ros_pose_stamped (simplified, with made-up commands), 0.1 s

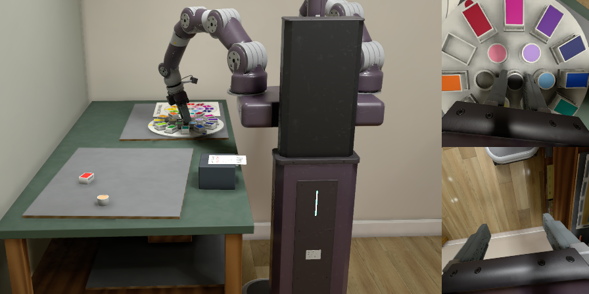R 412 -35 77, 0 0 -100, 0 100 0, 94. L 472 400 47, 11 -28 -95, -94 -33 -1, 30. Base. Camera -1643 347 637, 95 -4 -32, -4 -100 0
right_pose: {position: {x: 0.4121, y: -0.0352, z: 0.0770}, orientation: {x: 0.000, y: -1.000, z: 0.001, w: 0.001}}
right_gripper: {position: 0.0940}
left_pose: {position: {x: 0.4717, y: 0.4001, z: 0.0468}, orientation: {x: 0.807, y: -0.570, z: 0.129, w: 0.085}}
left_gripper: {position: 0.0299}
base: {forward: 0.0000, left: 0.0000, turn_left: 0.000}

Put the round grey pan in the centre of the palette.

left_pose: {position: {x: 0.4721, y: 0.4002, z: 0.0465}, orientation: {x: 0.807, y: -0.570, z: 0.128, w: 0.086}}
left_gripper: {position: 0.0449}
base: {forward: -0.0001, left: -0.0001, turn_left: 0.000}
